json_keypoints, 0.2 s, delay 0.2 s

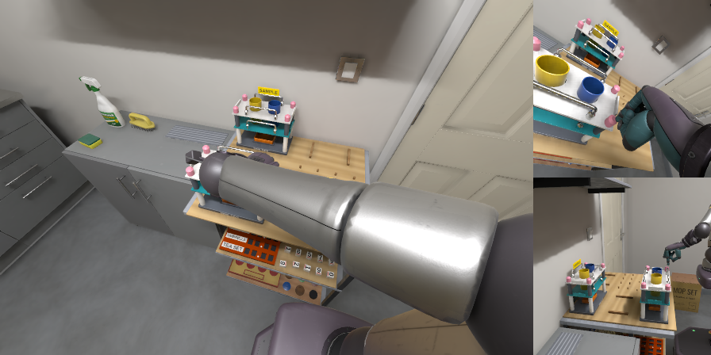R 375 306 1074, 18 -3 -98, 97 -17 19, 0, tips 21 44 80, 17 47 124, 7 44 75, -10 40 66, -22 38 60. Base. Camera 16 177 1517, 64 19 -75, 28 -96 0
{"arm": {"points": [353.3, 309.2, 1191.7, 365.6, 307.7, 1072.0, 385.0, 304.3, 1075.7], "thumb": [21.4, 43.7, 80.4], "index": [17.4, 46.9, 124.2], "middle": [6.6, 43.6, 74.5], "ring": [-10.0, 40.0, 66.1], "little": [-22.0, 38.3, 59.9]}, "base": [0.0, 0.0, 0.000]}

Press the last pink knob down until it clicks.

{"arm": {"points": [351.5, 309.2, 1169.1, 362.9, 307.3, 1049.3, 382.3, 303.9, 1052.9], "thumb": [21.3, 43.8, 80.5], "index": [17.1, 47.2, 124.6], "middle": [6.6, 43.6, 74.4], "ring": [-10.0, 40.0, 66.0], "little": [-21.6, 38.2, 60.3]}}
